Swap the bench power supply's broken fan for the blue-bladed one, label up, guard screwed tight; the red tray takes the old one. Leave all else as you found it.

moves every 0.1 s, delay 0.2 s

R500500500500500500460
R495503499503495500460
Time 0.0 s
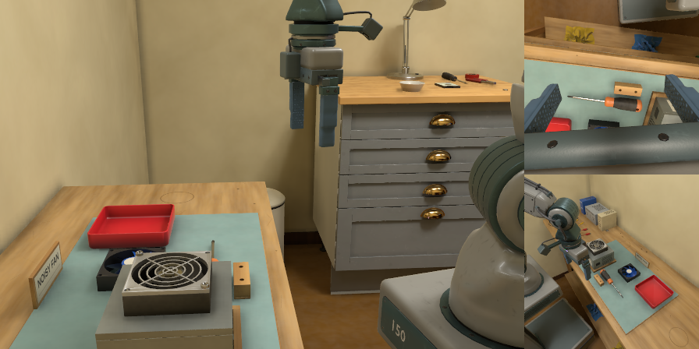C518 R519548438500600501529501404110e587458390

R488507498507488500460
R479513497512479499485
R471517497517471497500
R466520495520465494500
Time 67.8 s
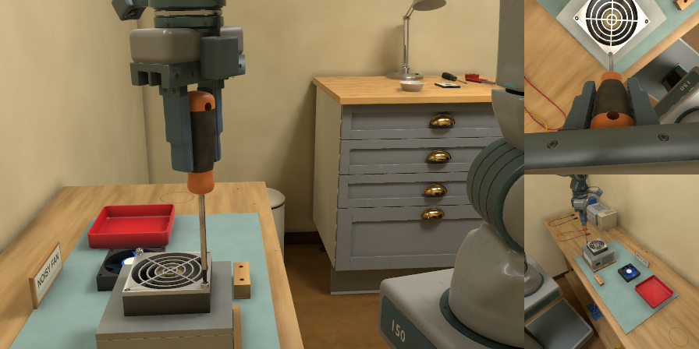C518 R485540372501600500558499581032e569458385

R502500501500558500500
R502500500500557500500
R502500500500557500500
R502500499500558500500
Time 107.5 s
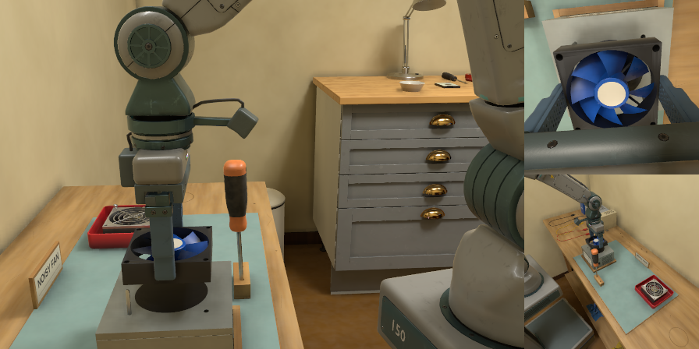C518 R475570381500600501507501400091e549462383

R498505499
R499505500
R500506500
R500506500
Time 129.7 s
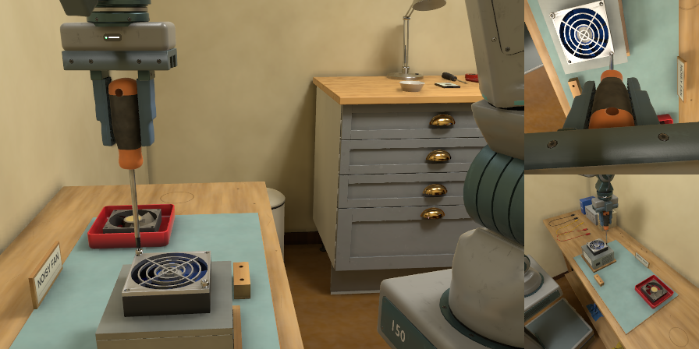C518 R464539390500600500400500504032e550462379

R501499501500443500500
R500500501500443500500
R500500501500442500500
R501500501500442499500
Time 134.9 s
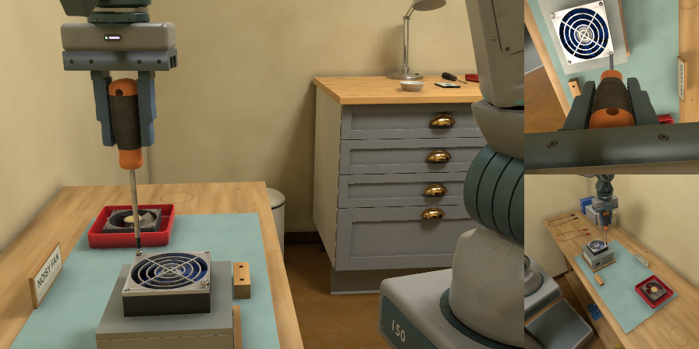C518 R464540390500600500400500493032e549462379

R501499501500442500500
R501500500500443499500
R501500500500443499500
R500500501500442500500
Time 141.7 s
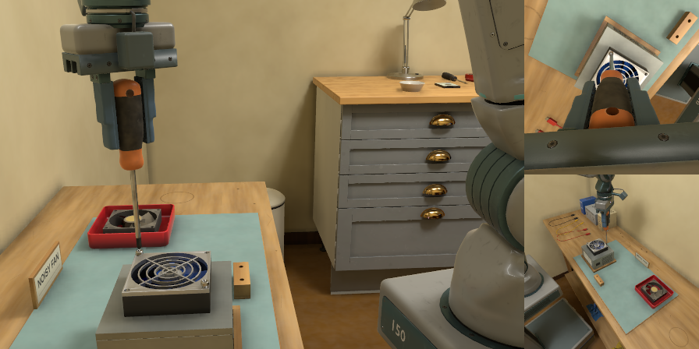C518 R464540390500600501576499565032e550461387

hold
hold
R500502500500525499500
R500502500500549500500
R501502500500558500500
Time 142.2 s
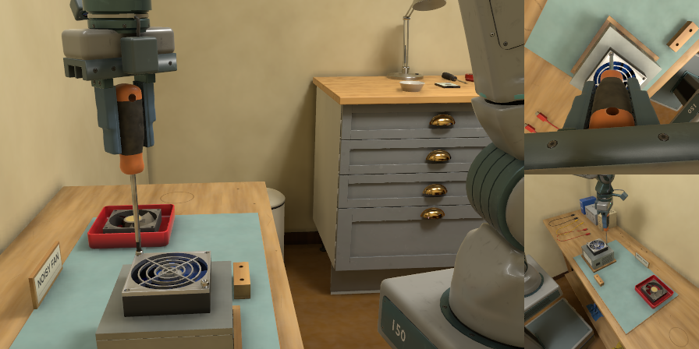C518 R464541390500600501568499573032e550462387

R501502500500559500500
R501502500500559500500
R501502500500559499500
R501502500500559500500
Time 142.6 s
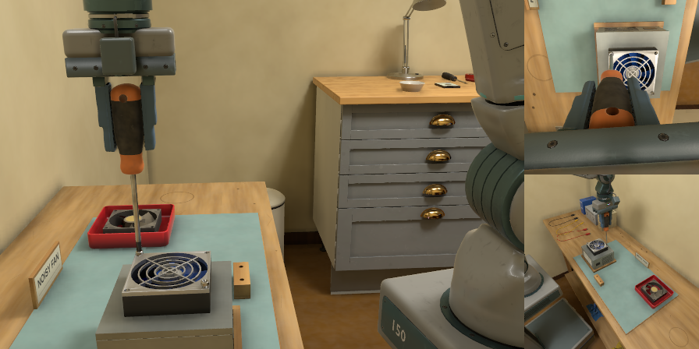C518 R464541390500600501600500504032e550462386

R501502500500559500500
R501502499500559499500e498501492
R500502499500559499500
R500502499500559499500
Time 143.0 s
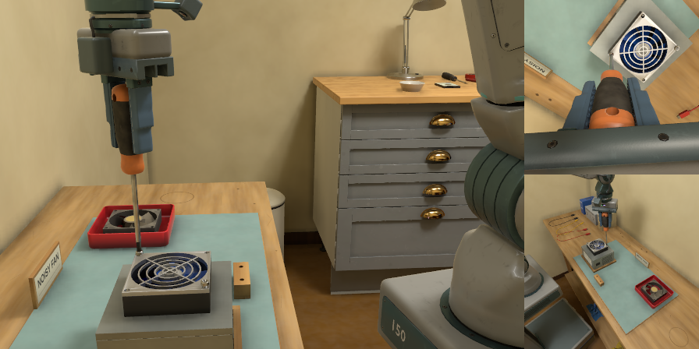C518 R464541390500600500575500434032e550461384

R500503499500559500500
R500502499500559500500
R500502499500559500500
R500502500500559500500
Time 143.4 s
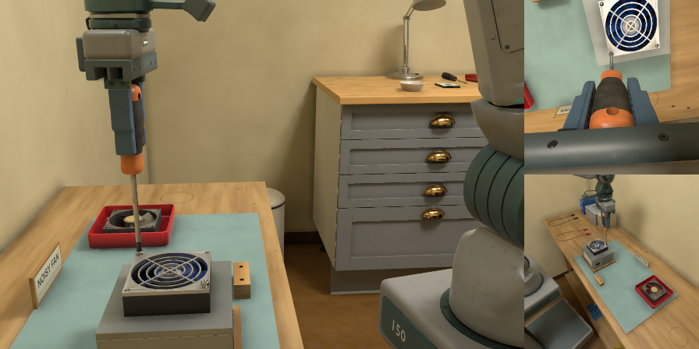C518 R464541390500600500487500401032e550462382

R499503500500559500500
R499503500500559499500
R499503500500559500500
R499503500500559500500
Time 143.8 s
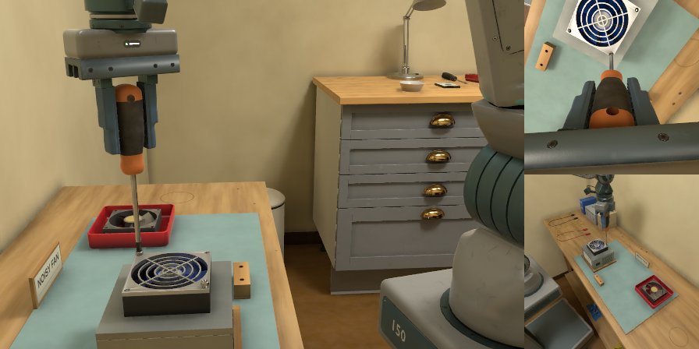C518 R464541390500600500416500446032e550462380

R499503500500559500500
R499503500500559500500
R499502500500555500500
R499499500500535500500
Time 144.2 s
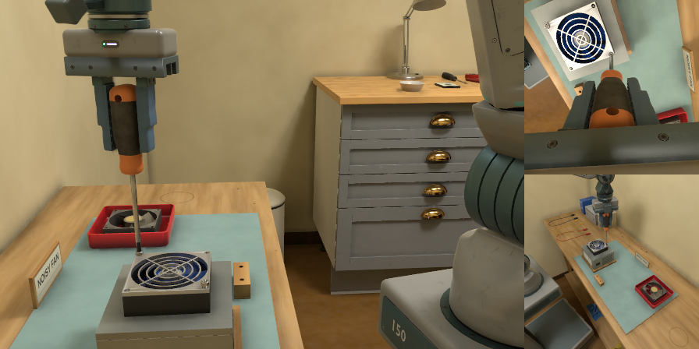C518 R463541390500600500404500529032e549462378

R499495500500509500500
R500495499500479500500
R501497500499455500500
R501499500499445500500
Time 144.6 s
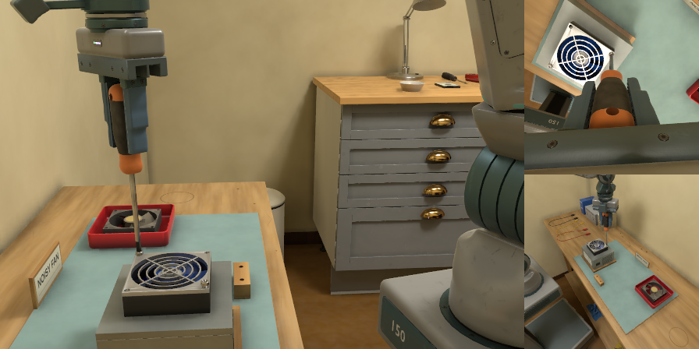C518 R463541390500600501431500572032e549463376

R501500500500443500500
R502500499500442500500
R501500499500442500500
R501499501500442500500
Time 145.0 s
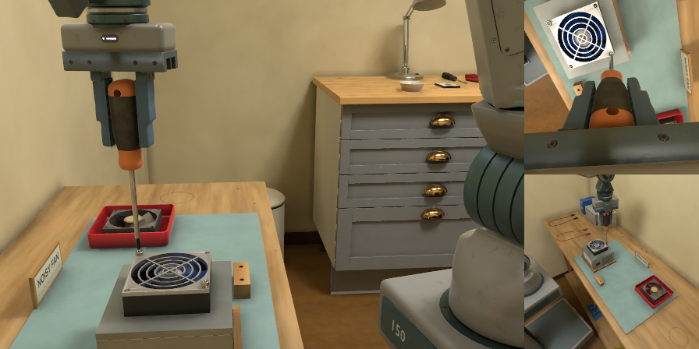C518 R463540390500600500401500515032e549462379

R501499501500442500500
R501500500499443500500
R500500500500443499500
R500500501500442500500
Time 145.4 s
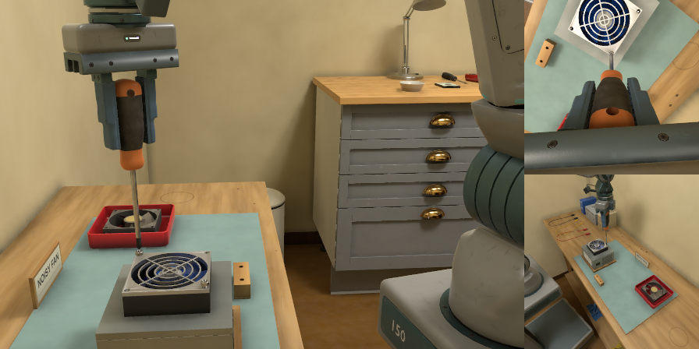C518 R464540390500600500425500434032e550462381

R500500501500442500500
R501500502500442500500
R500500501500442500500
R499500500500442500500
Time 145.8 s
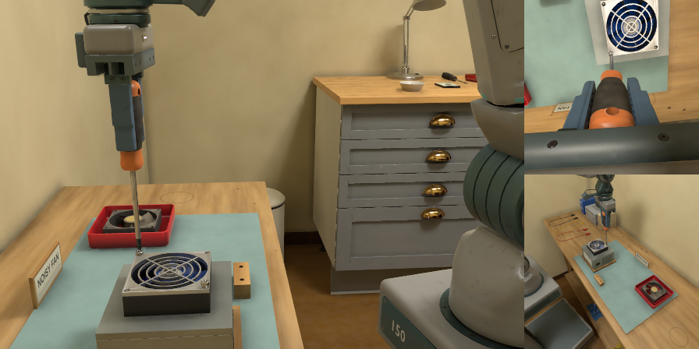C518 R464540390500600500502500400032e550462383

R499499500500443500500
R499499501500443499500
R500500501500442499500
R500500500499442500500
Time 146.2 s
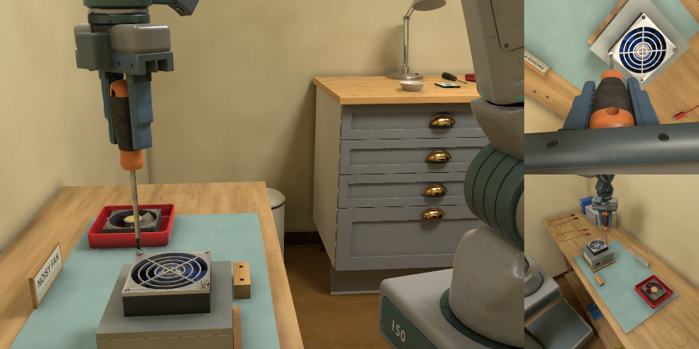C518 R464540390500600500584500446032e550462384

R499500499499442500500
R499500499500442500500
R499500500500446500500
R500503501500467500500
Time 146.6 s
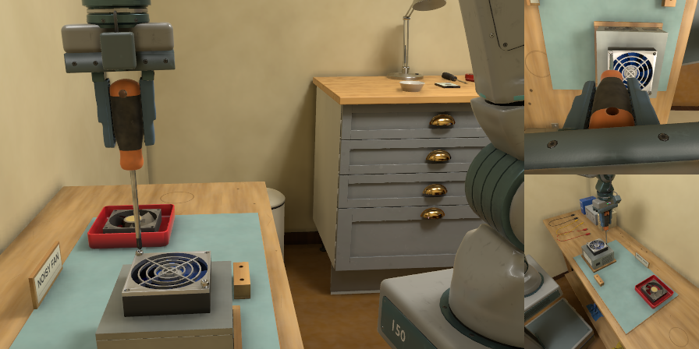C518 R464540390501600500596499529032e549462386

R500506500500488500500
R500505499
hold
hold
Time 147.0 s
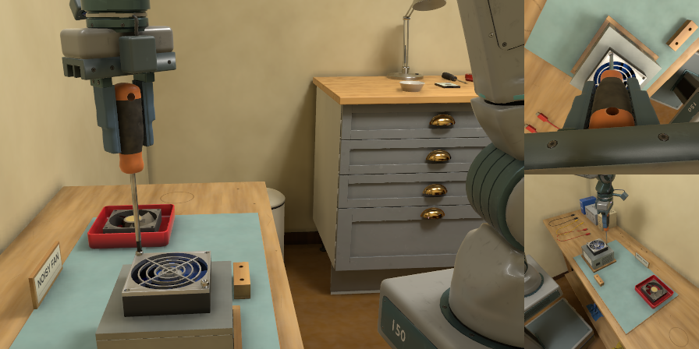C518 R463541390500600501568499573032e549462387

R500503500500525500500
R501503500500549500500
R501503500500558500500
R501503500500558500500
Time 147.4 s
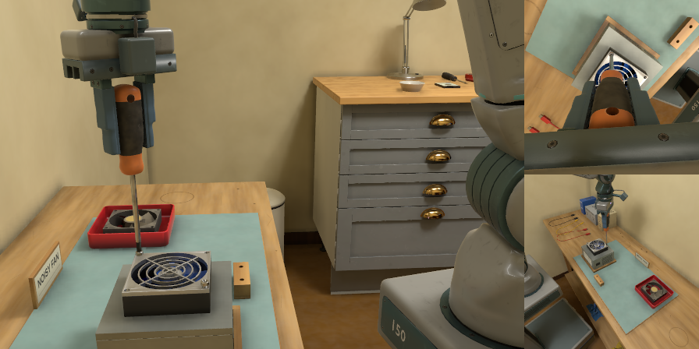C518 R463541390500600501578499563032e549462387

R501503500500559500500
R500503500500559499500e498501493
R500503500500559499500
R501503499500559500500
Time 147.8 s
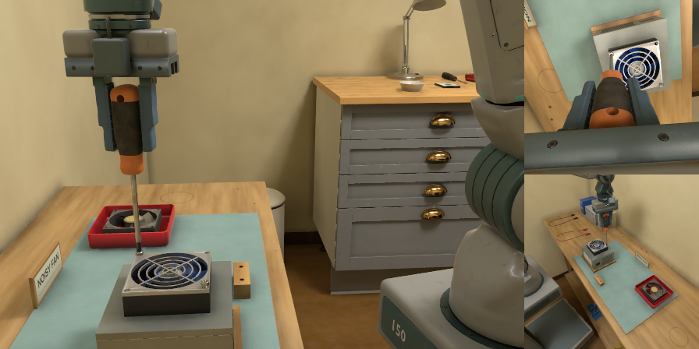C518 R464541390500600501598500482032e550462385

R501503499500559500500
R500503499500559500500
R500503499500559499500
R500503499500559500500
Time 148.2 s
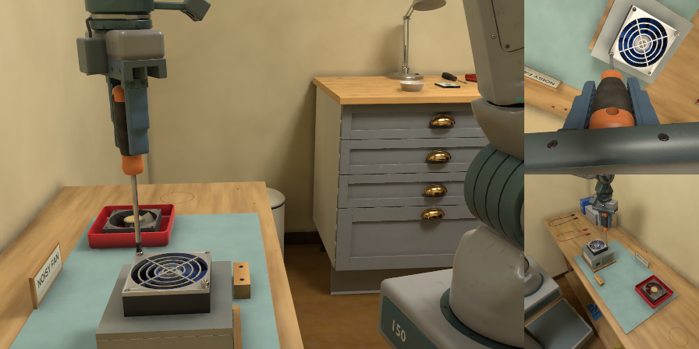C518 R464541390500600500550500413032e550462383

R500503499500559500500
R500503499500559500500
R499503499500559500500
R499503499499559500500
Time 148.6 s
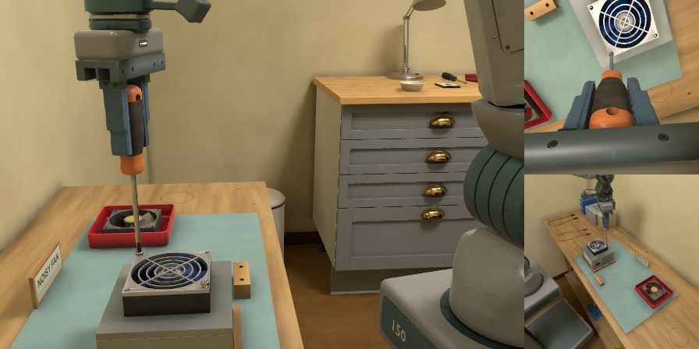C518 R464541390500600500466500406032e550462381

R499503500499559500500
R499503499500559500500
R499503499500559500500e497501490
R499503500500558500500
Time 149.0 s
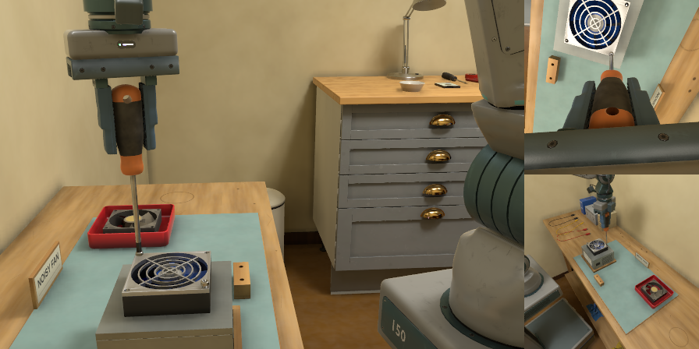C518 R464541390500600500406500465032e549462380

R499503500500558500500
R499502500500555500500
R499499500500535500500
R499496500500509500500
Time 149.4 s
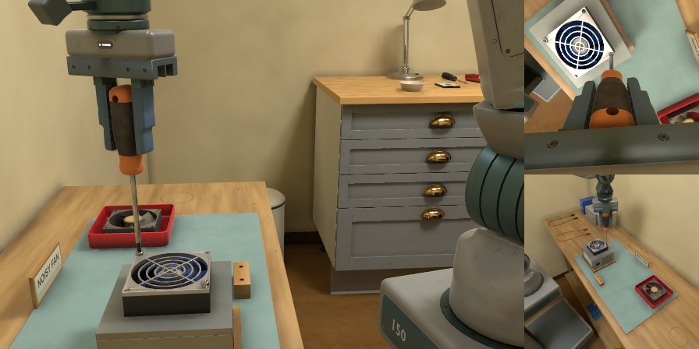C518 R463541390500600501413500549032e549462376

R500495500500479500500
R501497499499455500500
R501499499499445500500
R501500500500443500500
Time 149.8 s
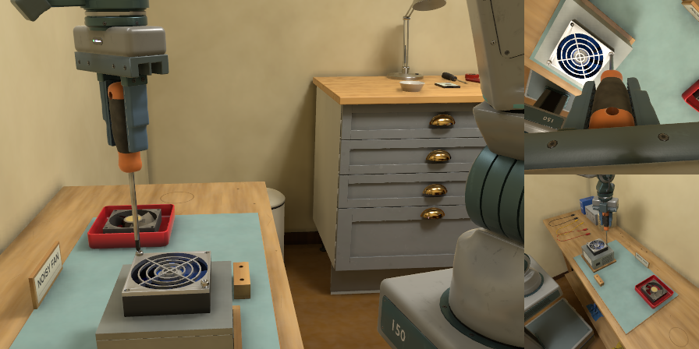C518 R463540390500600501427500568032e548462376

R501500500500442500500
R501500500500442500500
R501499501499443500500
R501499501499443500500
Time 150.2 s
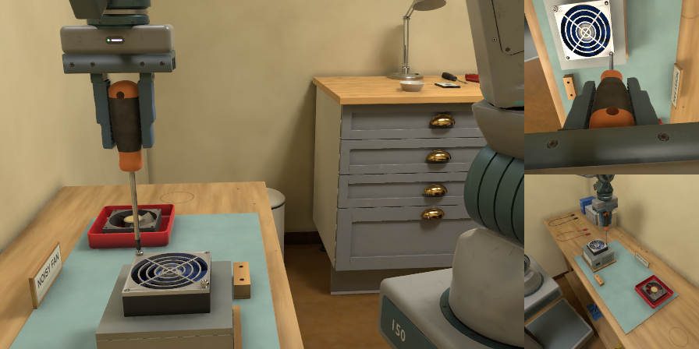C518 R464540389500600500402500482032e549462379

R500500501500442500500
R500500501500442500500
R501499500500442500500
R501499500500442500500
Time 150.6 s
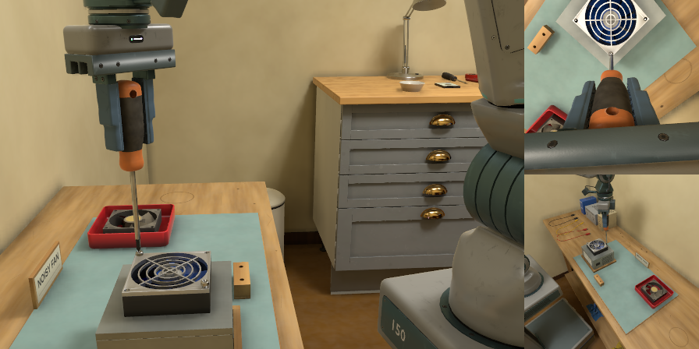C518 R464540390500600499441500419032e550462381

R500500501500443500500
R499500501500443500500
R500500501500442500500
R500500500500442500500
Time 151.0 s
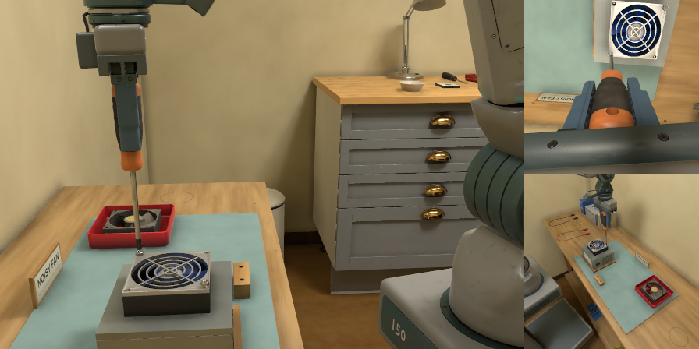C518 R464540390500600500524500403032e550461383

R499500500500442500500
R499500501500442500500
R499500501500442500500
R500500500500443500500
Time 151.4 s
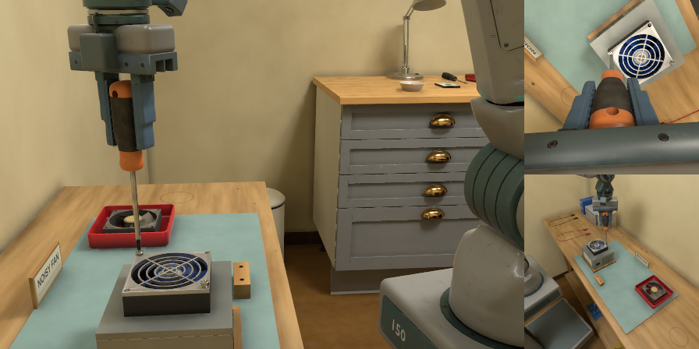C518 R464540390500600501594500465032e550461384

R499500499500443499500
R499500499500446499500
R500503500499466500500
R501506500499488500500
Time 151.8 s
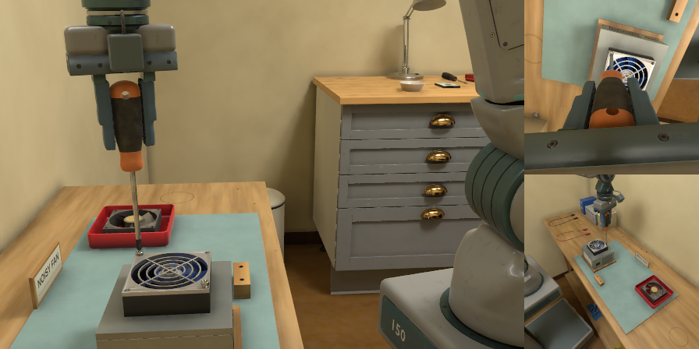C518 R464540390500600501592499539032e549461386

R500505500500498500500
hold
hold
R500503500500525500500
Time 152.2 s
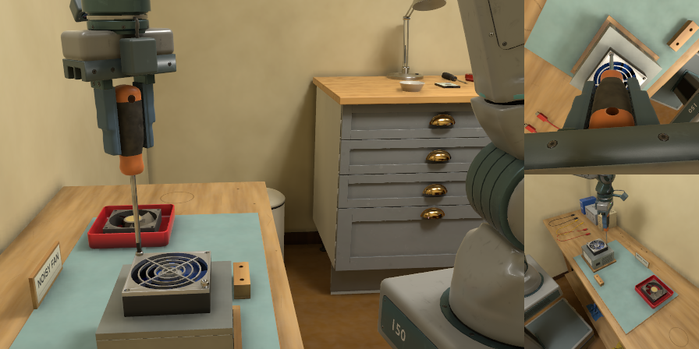C518 R463541390500600501568499573032e549462386

R501503500500549500500
R501503500500557500500
R501503500500558500500
R501503500500559500500
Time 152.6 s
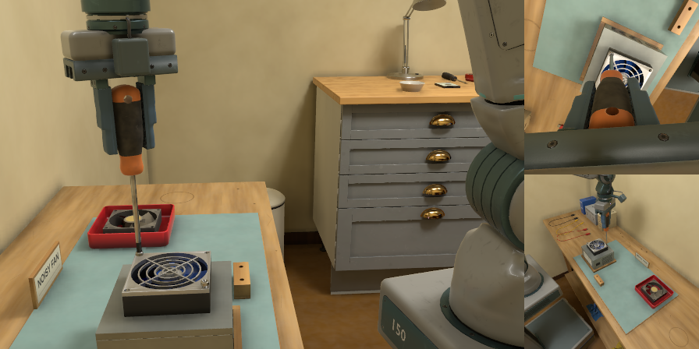C518 R463541390500600501589499545032e549462386

R501503500500559500500
R501503500500559500500
R500503500500559499500
R500503499500559499500
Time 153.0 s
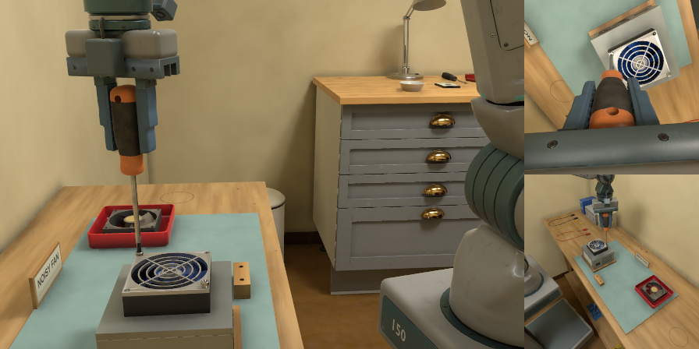C518 R464541390500600500592500462032e550461385

R500503499500559500500e499501492
R501503499500560500500
R500503499500560500500
R500503499499560499500
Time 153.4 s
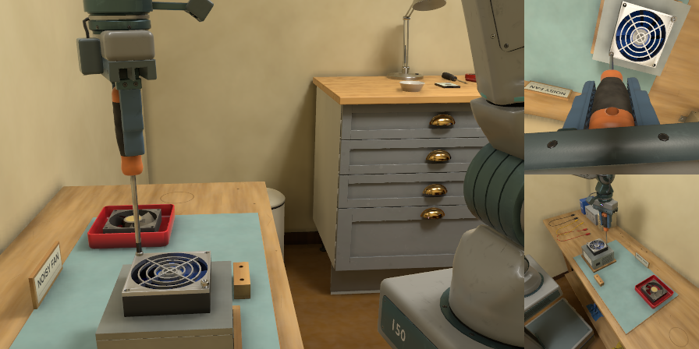C518 R464541390500600500541500409032e549462382

R500503499499558499500
R500503499500545500500
R500500500500500500500
hold
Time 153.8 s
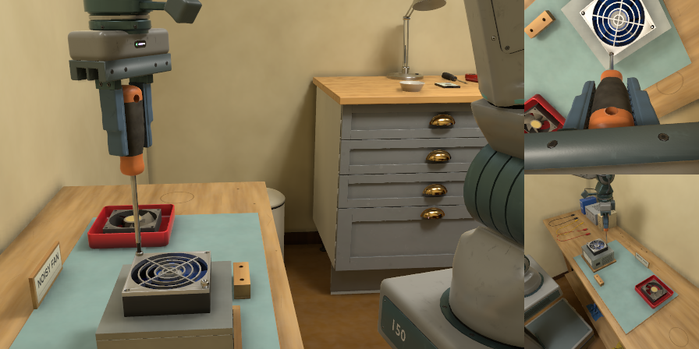C518 R464541390500600500449500414032e549462380

hold
hold
hold
R500499500
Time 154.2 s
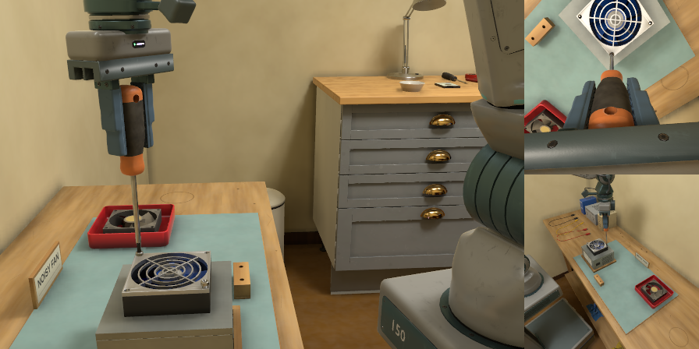C518 R464541390500600500450500414032e549462381

R500496500
R500492500
R500490500
R500490499500498500500
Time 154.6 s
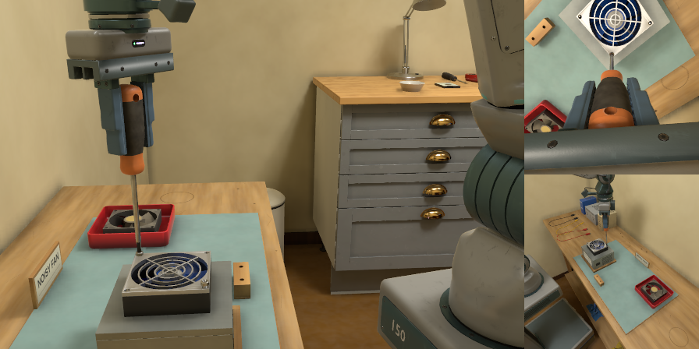C518 R464541390500600500449500414032e550462381

R503493497500487500500
R507495494500475500500
R512496491500463500500
R514495489500454500500
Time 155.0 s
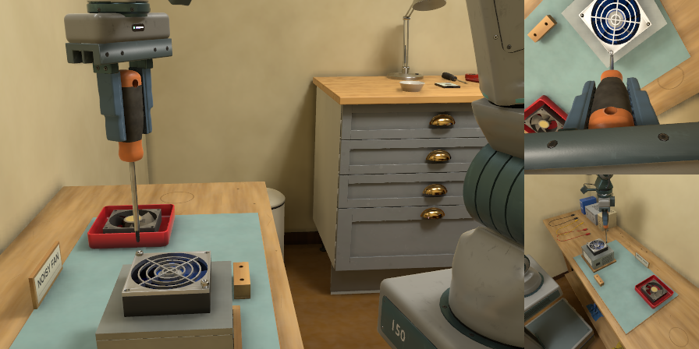C518 R464537389500600500457500410032e551461381

R514495489500450499500
R514496489499449499500
R514497488499450499500
R515497488500450500500
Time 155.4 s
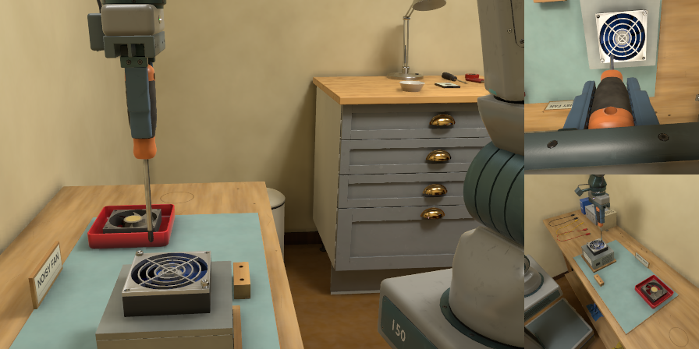C518 R469535385500600500510500401032e557460383

R514498488500449500500
R514499488499449500500
R513500488499450500500
R513501488500450500500
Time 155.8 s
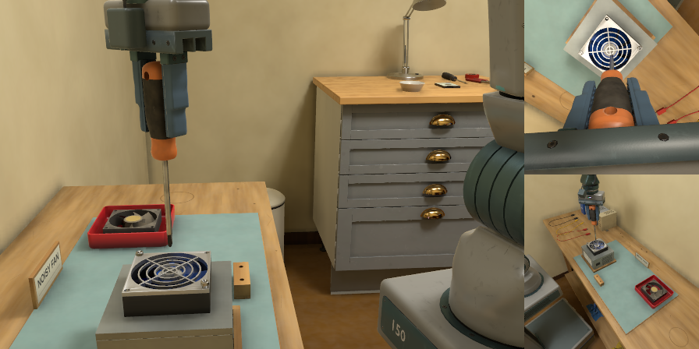C518 R476534380501600501582500443032e563458384

R513502488500453500500
R512502489500457500500
R509501492499465500500
R506500494499475500500
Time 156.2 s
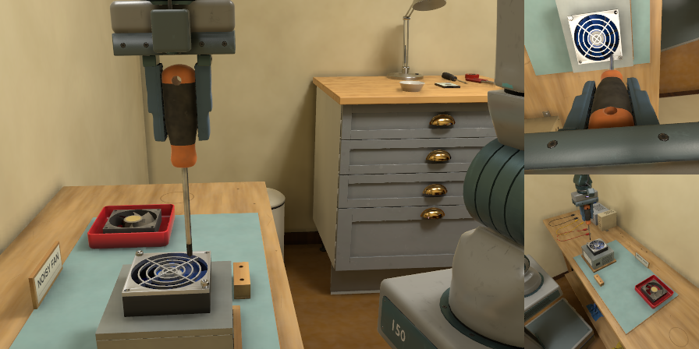C518 R482534374501600501599499513032e568458385

R503500496500487500500
hold
R500500500500499500500
hold
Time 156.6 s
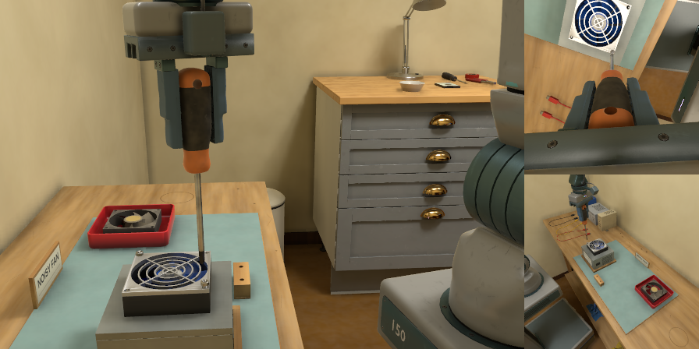C518 R485535372500600500587500550032e570457386

hold
hold
R501502500
R501504500
R501505500
